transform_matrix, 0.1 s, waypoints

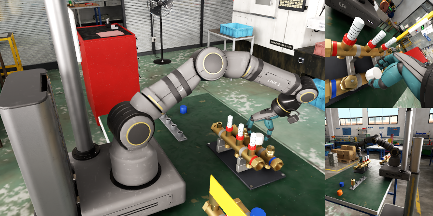R 500 4 102, 0 0 -100, -62 79 0, 33, tips 13 14 104, 21 59 105, 6 59 105. Base. Camera -75 -594 620, 32 83 -46, 93 -37 -4
matrix: -0.788 -0.616 0.002 0.500 -0.616 0.788 0.000 0.004 -0.002 -0.001 -1.000 0.102; gripper: 0.033; thumb: 0.013 0.014 0.104; index: 0.021 0.059 0.105; middle: 0.006 0.059 0.105
base: 0.000 0.000 0.000

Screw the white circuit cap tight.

matrix: -0.862 -0.507 0.002 0.500 -0.507 0.862 -0.001 0.003 -0.001 -0.002 -1.000 0.102; gripper: 0.031; thumb: 0.013 0.013 0.104; index: 0.020 0.059 0.105; middle: 0.006 0.054 0.105
base: 0.001 0.000 -0.001
